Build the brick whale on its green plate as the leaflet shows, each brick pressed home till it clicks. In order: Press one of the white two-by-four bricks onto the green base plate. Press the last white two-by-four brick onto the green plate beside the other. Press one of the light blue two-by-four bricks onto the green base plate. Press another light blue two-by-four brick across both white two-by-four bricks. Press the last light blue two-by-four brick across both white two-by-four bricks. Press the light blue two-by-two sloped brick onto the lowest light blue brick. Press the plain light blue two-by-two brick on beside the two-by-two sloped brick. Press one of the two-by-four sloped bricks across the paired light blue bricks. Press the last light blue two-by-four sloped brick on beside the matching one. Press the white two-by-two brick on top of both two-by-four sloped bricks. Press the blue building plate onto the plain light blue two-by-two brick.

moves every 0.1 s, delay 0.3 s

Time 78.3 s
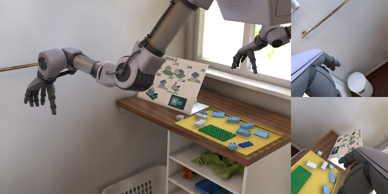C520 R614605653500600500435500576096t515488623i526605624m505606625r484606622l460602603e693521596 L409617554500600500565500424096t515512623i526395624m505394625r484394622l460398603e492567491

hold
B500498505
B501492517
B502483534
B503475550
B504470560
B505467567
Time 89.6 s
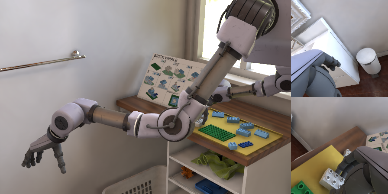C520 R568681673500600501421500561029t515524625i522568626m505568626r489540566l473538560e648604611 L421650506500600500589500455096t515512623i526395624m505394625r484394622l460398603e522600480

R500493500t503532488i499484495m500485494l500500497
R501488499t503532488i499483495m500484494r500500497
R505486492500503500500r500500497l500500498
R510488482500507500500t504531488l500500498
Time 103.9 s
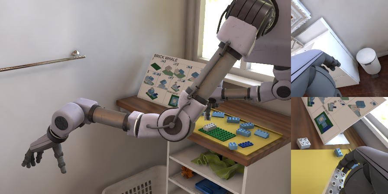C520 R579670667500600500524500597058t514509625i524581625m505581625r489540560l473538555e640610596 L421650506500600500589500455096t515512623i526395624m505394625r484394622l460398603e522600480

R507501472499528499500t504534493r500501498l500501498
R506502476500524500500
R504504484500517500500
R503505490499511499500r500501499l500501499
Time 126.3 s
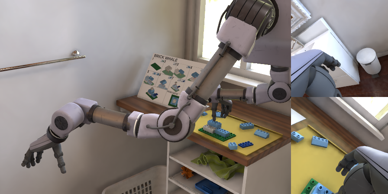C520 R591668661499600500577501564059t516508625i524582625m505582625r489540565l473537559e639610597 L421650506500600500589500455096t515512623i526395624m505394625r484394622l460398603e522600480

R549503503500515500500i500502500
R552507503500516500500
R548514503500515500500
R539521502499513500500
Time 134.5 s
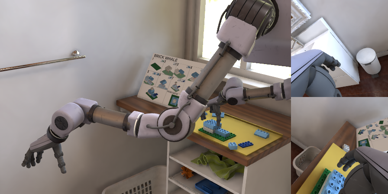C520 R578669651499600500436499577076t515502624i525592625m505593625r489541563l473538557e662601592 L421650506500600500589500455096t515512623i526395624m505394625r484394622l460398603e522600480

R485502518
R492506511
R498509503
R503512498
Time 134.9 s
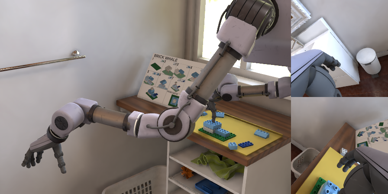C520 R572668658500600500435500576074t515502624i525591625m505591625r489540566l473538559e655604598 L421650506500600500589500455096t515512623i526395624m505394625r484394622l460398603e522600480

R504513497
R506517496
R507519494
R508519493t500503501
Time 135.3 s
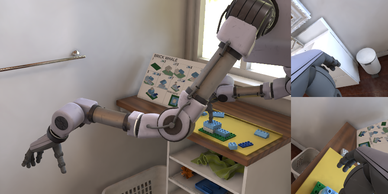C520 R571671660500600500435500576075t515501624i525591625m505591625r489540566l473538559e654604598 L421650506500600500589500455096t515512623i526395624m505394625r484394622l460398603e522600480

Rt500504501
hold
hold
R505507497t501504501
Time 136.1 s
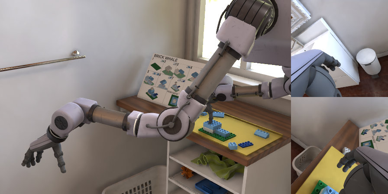C520 R571672660502600497435504576072t515504624i525591625m505591625r489540566l473538559e654605599 L421650506500600500589500455096t515512623i526395624m505394625r484394622l460398603e522600480

R506481527t500501500i500499500m500497500
R509488542500498500500t500511500i500498500m500498500r500500499
R511496554500498500500t500501500i500498500m500499500r500499500
R512502562501498500500t500502500i500495500m500495500
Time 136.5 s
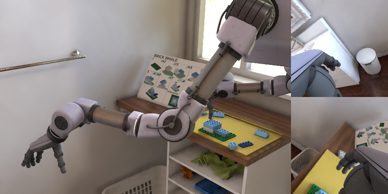C520 R572665664500600500436500576062t515504625i524581625m505582625r489540566l473538559e658601608 L421650506500600500589500455096t515512623i526395624m505394625r484394622l460398603e522600480

R513507561501498500500t500502500i500495500m500495500r500500501
R512517555500498500500i500497500
R511525548t500504500
R508523532501499500500t500505500
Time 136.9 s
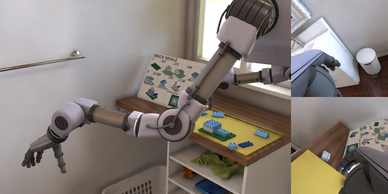C520 R576663688500600500433500574055t515508625i523578625m505579625r489540566l473538559e657593628 L421650506500600500589500455096t515512623i526395624m505394625r484394622l460398603e522600480

R506517518501499500500t500505500
R503510508i500498500m500498500
Rt501513498i499493499m500493498r500500498l500500499
Rt500501500i500501500m500501500r500500499l500500501
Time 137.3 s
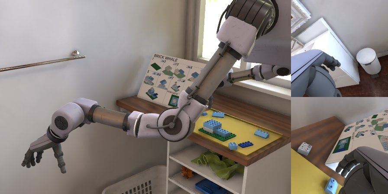C520 R579672706500600500432500573048t515514625i523576625m505576625r489540566l473538559e648594634 L421650506500600500589500455096t515512623i526395624m505394625r484394622l460398603e522600480

Ri500502500m500502500r500499500
Rm500504501r500500501l500500501
hold
R500503500
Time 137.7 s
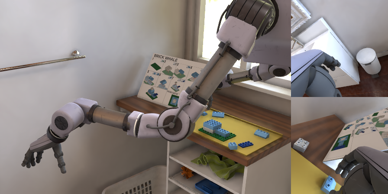C520 R580674707500600500431500573038t516521624i523574625m505574625r489540565l473538559e647594634 L421650506500600500589500455096t515512623i526395624m505394625r484394622l460398603e522600480

R499509501
R498514501t500505500i500497500m500497500
R498518500t500507500i500495500m500495500
R500516500
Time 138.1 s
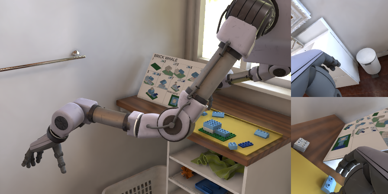C520 R580675707500600500431500573044t515517625i523576625m505576625r489540566l473538560e646595633 L421650506500600500589500455096t515512623i526395624m505394625r484394622l460398603e522600480

R500511500t500506500i500495500m500495500
R501506500t500505500i500496500m500495500
Rt500505500i500495500m500495500
Rt500505499i500498500m500498500
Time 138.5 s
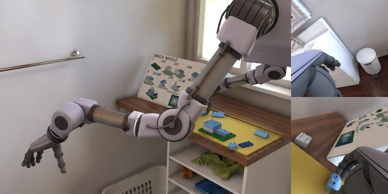C520 R579681707500600500431500573033t515524625i523571625m505572625r489540566l473538560e641598632 L421650506500600500589500455096t515512623i526395624m505394625r484394622l460398603e522600480

Rt501518495i499493498m500493497r500500498l500500498
R500497497500502500500t503529489i499487496m500487495r500500497
R501490493500505500500t503532487i499484495m500485494l500500497
R502480486500510500500t504532488i499483495m500483494r500500497
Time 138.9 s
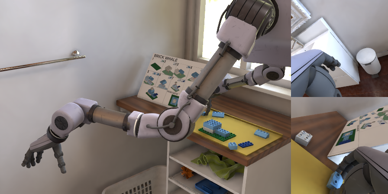C520 R579682707500600500431500573028t515526625i522569625m505569625r489540566l473538559e640598631 L421650506500600500589500455096t515512623i526395624m505394625r484394622l460398603e522600480

R503469477500517500500t504531488m500483493r500500497l500500498
R504468468500523500500l500500498
R504476462500528500500r500500497l500500498
R504485457500531500500
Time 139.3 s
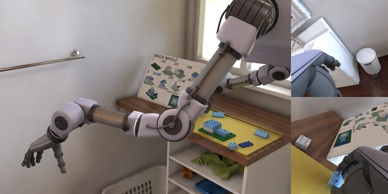C520 R580674701500600500443500582026t515528624i522568625m505568625r489540562l473538556e649597628 L421650506500600500589500455096t515512623i526395624m505394625r484394622l460398603e522600480

R505493455500532500500r500501497l500501498
R505499456499532500500
R505501457499532500500
R504501457500532500500r500501498l500501498
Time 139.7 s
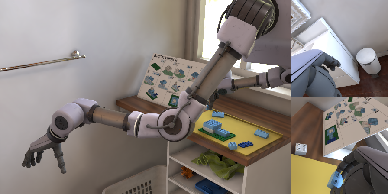C520 R583666684500600501484499599026t515528624i522568625m505568625r489540559l473538554e654600615 L421650506500600500589500455096t515512623i526395624m505394625r484394622l460398603e522600480

R504501455500532499500
R504501455499532499500
R505501456499531500500
R504501459499530500500
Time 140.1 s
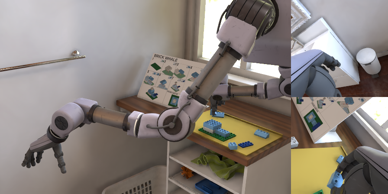C520 R586666666500600501530499595026t515528624i522568625m505568625r488542556l472539552e646608596 L421650506500600500589500455096t515512623i526395624m505394625r484394622l460398603e522600480

R503501463499526499500
R502502472499520499500
R502505481499514500500
R501505490499508500500
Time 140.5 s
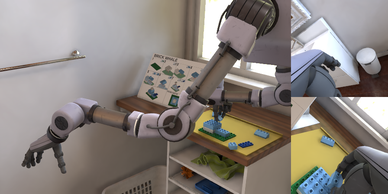C520 R589666649500600501567500574026t515528624i522568625m505568625r488542556l472539552e637610581 L421650506500600500589500455096t515512623i526395624m505394625r484394622l460398603e522600480

R500503496
hold
hold
hold
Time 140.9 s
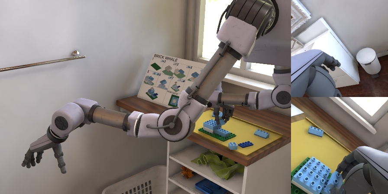C520 R589668643500600500577500564026t515528624i522568625m505568625r488542556l472539552e634611578 L421650506500600500589500455096t515512623i526395624m505394625r484394622l460398603e522600480

R499504500501500499500
R498509500
R498513500
R499514500
R500511502
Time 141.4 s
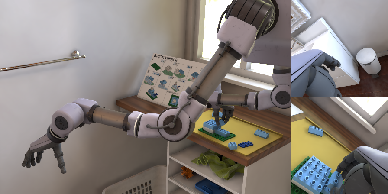C520 R589670643501600501577499564026t515528624i522568625m505568625r488542556l472539552e633611578 L421650506500600500589500455096t515512623i526395624m505394625r484394622l460398603e522600480

R501507503
R502504502
R502503501
R502505500
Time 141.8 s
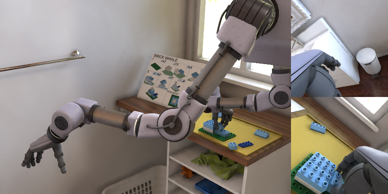C520 R589674644501600501577499564026t515528624i522568625m505568625r488542556l472539552e633611579 L421650506500600500589500455096t515512623i526395624m505394625r484394622l460398603e522600480

R502508498
R502511497
R503514496
hold
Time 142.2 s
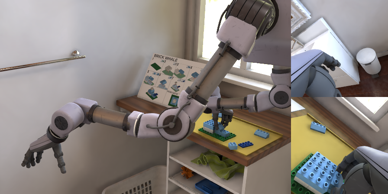C520 R589675644501600501577499564025t515527624i522568625m505568624r488542556l472539552e633611579 L421650506500600500589500455096t515512623i526395624m505394625r484394622l460398603e522600480

R502513495499500499500t504533487m500486495r500501500l500501499
hold
hold
R503514496497500500500
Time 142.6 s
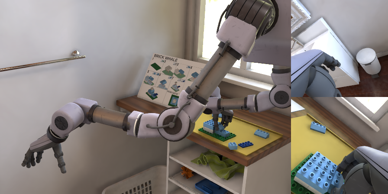C520 R589675644501600502577498564025t514527624i522567625m505567624r488542556l472540551e633611578 L421650506500600500589500455096t515512623i526395624m505394625r484394622l460398603e522600480

R503515496497501501500
R502515496497501501500
hold
hold
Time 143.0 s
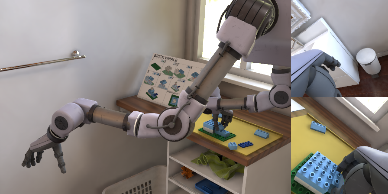C520 R589676644500600501577499564025t514527624i522567625m505567623r488543556l472540551e633611579 L421650506500600500589500455096t515512623i526395624m505394625r484394622l460398603e522600480

R501508497t503525492i499489497m500489497
R500502500t501509498i500496499m500496499
R500501500t500499500i500501500m500499500
Rm500500499
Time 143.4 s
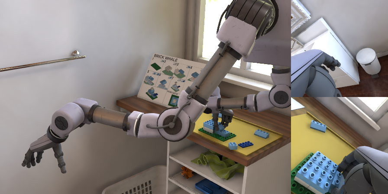C520 R589676644500600500577500563026t514527624i522567625m505567623r488543556l472540551e633611579 L421650506500600500589500455096t515512623i526395624m505394625r484394622l460398603e522600480

Rm500501500
Rt500500499i500501500
Rt500498500i500503500m500503500
R500498500t500493500i501506500m500506501r500499503l500499502
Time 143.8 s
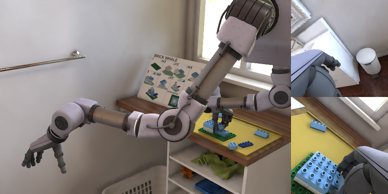C520 R589676645500600499577501563030t514524624i522569625m505569623r488543556l472540551e633611580 L421650506500600500589500455096t515512623i526395624m505394625r484394622l460398603e522600480

R500490500t501493500m500508501r500499505l500499504
R500483500t501496500m500505501r500499505l500499504
R501483501m500501501r500499506l500499505
R503487503i500500501m500498501r500499505l500499504
R508492507r500499504l500499504
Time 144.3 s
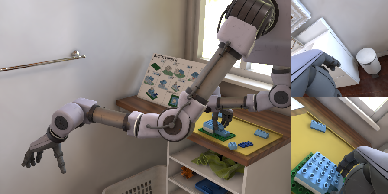C520 R589673644500600499577501563042t514518624i523575625m505576624r488542559l472539553e634611580 L421650506500600500589500455096t515512623i526395624m505394625r484394622l460398603e522600480

R512497509501499500500m500499500
R513501510
R512503509
R507506506
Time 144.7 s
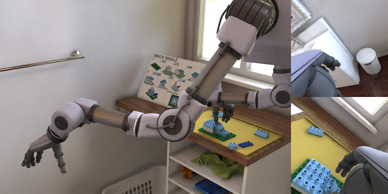C520 R591668646500600499577501564042t514518624i523575626m505575625r489541565l473538558e637611582 L421650506500600500589500455096t515512623i526395624m505394625r484394622l460398603e522600480

R502508502
R500510498
R501511496t501501501
R503515495
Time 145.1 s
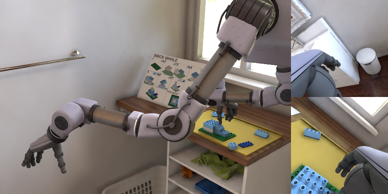C520 R595670650500600500577500564042t514518624i523575626m505575625r489540566l473538559e641610585 L421650506500600500589500455096t515512623i526395624m505394625r484394622l460398603e522600480

R504520493
hold
R504520493t503500502
R504520493
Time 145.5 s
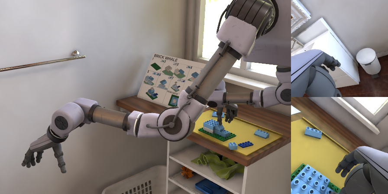C520 R595671650498600500577502564041t513519623i523575626m505575625r489540566l473538559e641609584 L421650507500600500589500455096t515512623i526395624m505394625r484394622l460398603e522599480

Rt503499502
R504519493
R503514495t504498502
R502509497
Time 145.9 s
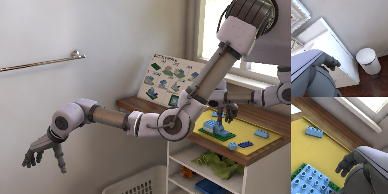C520 R595671650496600499576504565040t514520623i523575626m505575625r489540566l473538559e642609584 L421650507500600500589500455096t515512623i526395624m505394625r484394622l460398603e522600480

R501505499t503498502
R500502500t502498502
R500502500t502498501
R500503500
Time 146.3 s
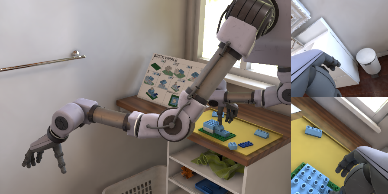C520 R595671649497600499577503564040t516519625i523575626m505575625r489540566l473538559e642610585 L421650506500600500589500455096t515512623i526395624m505394625r484394622l460398603e522600480

R500503500
R501503500
hold
Rt501499500
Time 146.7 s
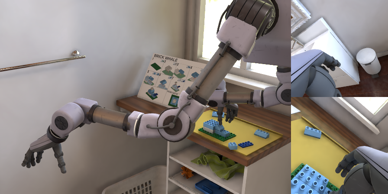C520 R596670650499600499577501564042t516518625i523575626m505575625r489540566l473538559e641610585 L421650506500600500589500455096t515512623i526395624m505394625r484394622l460398603e522600480

R500503500
Rt501500499
R500503500t501501499
hold
Rt501502500
hold
Rt501503500
R501503500
hold
R502503501t501504500
hold
R502503501t502505500
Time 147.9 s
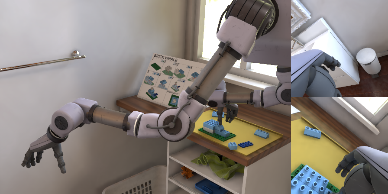C520 R596670650499600499577501564043t515517624i523575626m505575625r489540566l473538559e641610585 L421650506500600500589500455096t515512623i526395624m505394625r484394622l460398603e522600480

R502503501
Rt502506500
R502503500t502507500
Rt503508500
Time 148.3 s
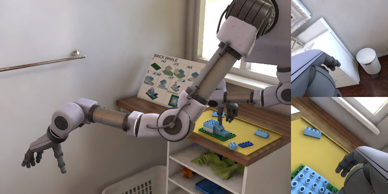C520 R596670650499600499577501564044t514516624i523575626m505575625r489540566l473538559e642610586 L421650506500600500589500455096t515512623i526395624m505394625r484394622l460398603e522600480

Rt503508499
Rt502505499
hold
hold
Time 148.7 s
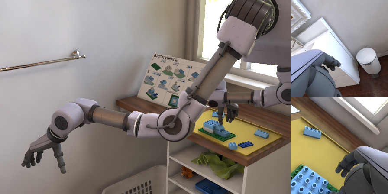C520 R596671650499600499577501564040t516520625i523575626m505575625r489540566l473538559e642610586 L421650506500600500589500455096t515512623i526395624m505394625r484394622l460398603e522600480

R500501500t501502500
R499501499t500501500
R498502498
R498504498
R499506497t500499501
